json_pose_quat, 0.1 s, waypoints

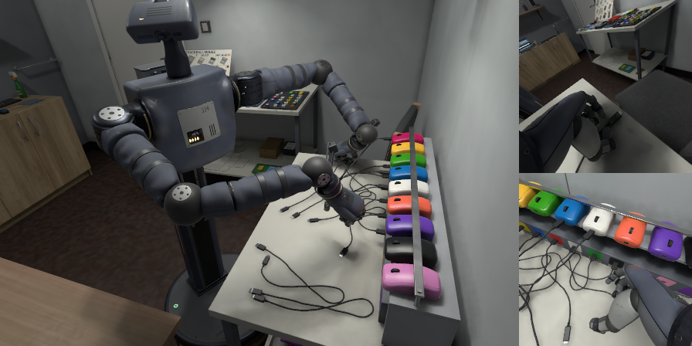R 515 193 92, -42 25 -87, 82 52 -25, 50, tips 15 2 124, 15 91 125, 6 43 74, -10 40 66, -21 39 59. L 247 569 5, -8 29 -96, 99 13 -4, 9, tips 18 -30 106, 18 -64 108, 6 -44 74, -10 -40 66, -22 -39 59. Base. Camera 947 -409 672, -69 51 -51, 63 77 -8
{"right": {"position": [0.515, 0.193, 0.092], "rotation": [0.253, -0.490, -0.835, 0.001], "gripper": 0.050, "thumb": [0.015, 0.002, 0.124], "index": [0.015, 0.091, 0.125], "middle": [0.006, 0.043, 0.074], "ring": [-0.010, 0.040, 0.066], "little": [-0.021, 0.039, 0.059]}, "left": {"position": [0.247, 0.569, 0.005], "rotation": [0.125, -0.654, -0.742, -0.082], "gripper": 0.009, "thumb": [0.018, -0.030, 0.106], "index": [0.018, -0.064, 0.108], "middle": [0.006, -0.044, 0.074], "ring": [-0.010, -0.040, 0.066], "little": [-0.022, -0.039, 0.059]}, "base": [0.000, 0.000, 0.000]}

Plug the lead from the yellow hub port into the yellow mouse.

{"right": {"position": [0.516, 0.193, 0.093], "rotation": [0.252, -0.491, -0.834, 0.001], "gripper": 0.049, "thumb": [0.015, 0.003, 0.124], "index": [0.015, 0.090, 0.125], "ring": [-0.010, 0.040, 0.067]}, "left": {"position": [0.247, 0.569, -0.004], "rotation": [0.124, -0.654, -0.742, -0.083], "thumb": [0.018, -0.029, 0.107], "middle": [0.006, -0.043, 0.074], "ring": [-0.010, -0.041, 0.065], "little": [-0.021, -0.039, 0.058]}}
